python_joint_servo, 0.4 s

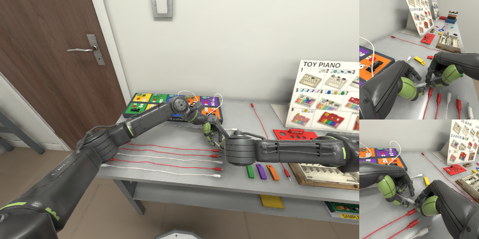R joints 85 40 -97 130 39 -99 143, 451 -130 19, 29 27 -92, 69 -72 1, 0, tips 15 40 124, 18 52 126, 6 44 69, -10 41 61, -21 40 55. L joints 66 14 -67 74 97 -60 11, 476 -109 21, -51 -39 -76, -64 77 4, 10, tips 15 -30 124, 15 -66 126, 6 -43 74, -10 -41 66, -21 -39 60. Torso joints 240. Base. Head 6 42. Camera 106 7 466, 74 7 -67, 10 -100 0
right.servo_j([1.481, 0.696, -1.692, 2.269, 0.687, -1.732, 2.497])
right.gripper.move(0.000)
right.move_thumb(0.015, 0.040, 0.124)
right.move_index(0.018, 0.052, 0.126)
right.move_middle(0.006, 0.044, 0.069)
right.move_ring(-0.010, 0.041, 0.061)
right.move_little(-0.021, 0.040, 0.055)
left.servo_j([1.152, 0.244, -1.162, 1.297, 1.687, -1.046, 0.189])
left.gripper.move(0.010)
left.move_thumb(0.015, -0.030, 0.124)
left.move_index(0.015, -0.066, 0.126)
left.move_middle(0.006, -0.043, 0.074)
left.move_ring(-0.010, -0.041, 0.066)
left.move_little(-0.021, -0.039, 0.060)
torso.move(0.240)
base.move(0.000, 0.000, 0.000)
head.move(0.100, 0.733)

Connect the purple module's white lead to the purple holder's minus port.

right.servo_j([1.468, 0.695, -1.700, 2.265, 0.670, -1.726, 2.502])
right.move_thumb(0.015, 0.043, 0.123)
right.move_index(0.018, 0.047, 0.123)
right.move_little(-0.021, 0.040, 0.056)
left.servo_j([1.142, 0.244, -1.164, 1.294, 1.682, -1.039, 0.180])
left.gripper.move(0.011)
left.move_middle(0.006, -0.044, 0.074)
left.move_ring(-0.010, -0.041, 0.065)
